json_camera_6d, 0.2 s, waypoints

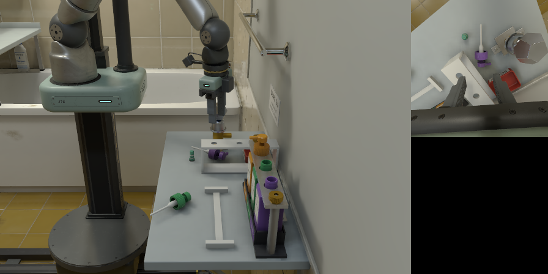R 32 -61 1096, 4 89 46, 46 -43 78, 46. Camera 572, 0 -90 -44
{"arm": {"position": [0.032, -0.061, 1.096], "rotation": [-0.885, -0.185, 0.427, 0.464, -0.427, 0.776], "gripper": 0.046}}

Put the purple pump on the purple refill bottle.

{"arm": {"position": [0.050, -0.034, 1.126], "rotation": [-0.838, -0.277, 0.471, 0.545, -0.365, 0.755], "gripper": 0.046}}
